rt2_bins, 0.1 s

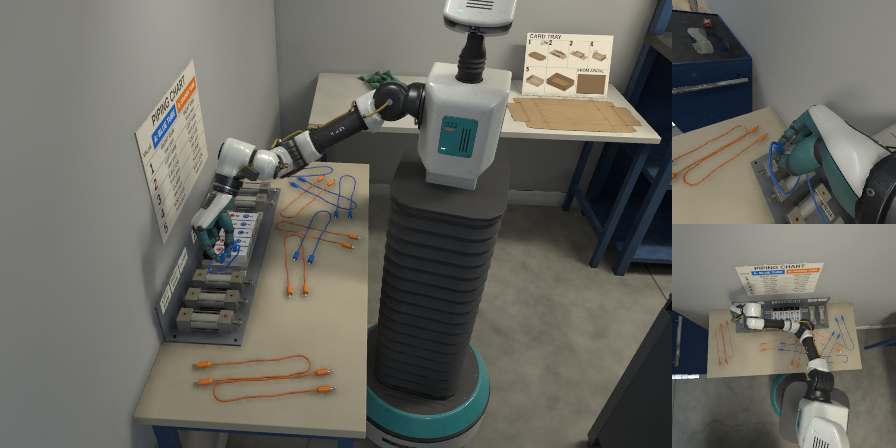R 522 -453 1101, 23 31 -92, 81 -59 1, 2, tips 15 34 124, 16 58 125, 6 45 62, -10 43 56, -22 42 51. Base. Camera 1273 35 1864, -76 -22 -61, -30 95 2

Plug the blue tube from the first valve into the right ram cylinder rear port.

0 125 117 124 135 120 101 255 128 128 128 128 128 128 128 128 128 128 128 128 128 128 128 128 128 128
